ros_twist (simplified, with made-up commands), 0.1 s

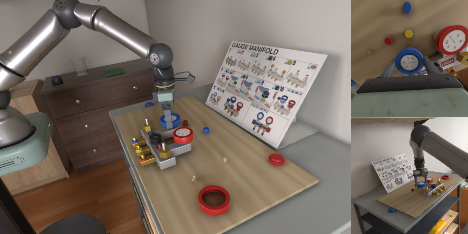R 576 -217 75, 1 0 -100, -43 -90 0, 73. Camera 349 -864 439, 32 83 -46, 91 -41 -11

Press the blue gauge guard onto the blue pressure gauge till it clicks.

twist: {linear: {x: 0.000, y: 0.000, z: 0.000}, angular: {x: 0.00, y: 0.00, z: 0.00}}
gripper: {position: 0.063}
